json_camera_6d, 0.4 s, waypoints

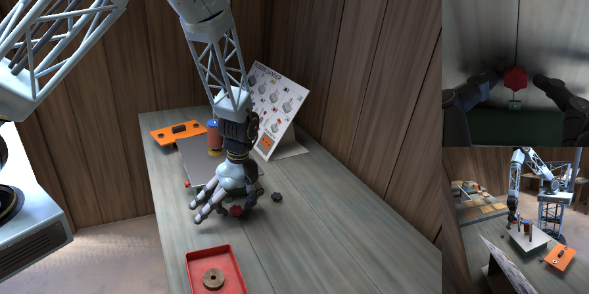R 46 179 930, 1 85 52, -96 16 -25, 51, tips 0 -38 175, 30 125 157, 0 36 178, -30 125 157. Camera 663, -1 -86 -52
{"arm": {"position": [0.046, 0.179, 0.930], "rotation": [0.294, 0.496, -0.817, -0.956, 0.158, -0.247], "gripper": 0.051, "thumb": [0.000, -0.038, 0.175], "index": [0.030, 0.125, 0.157], "middle": [0.000, 0.036, 0.178], "ring": [-0.030, 0.125, 0.157]}}

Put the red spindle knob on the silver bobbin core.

{"arm": {"position": [0.045, 0.180, 0.930], "rotation": [0.293, 0.496, -0.817, -0.956, 0.159, -0.247], "gripper": 0.048, "thumb": [0.000, -0.035, 0.175], "index": [0.030, 0.124, 0.157], "middle": [0.000, 0.033, 0.178], "ring": [-0.030, 0.124, 0.157]}}
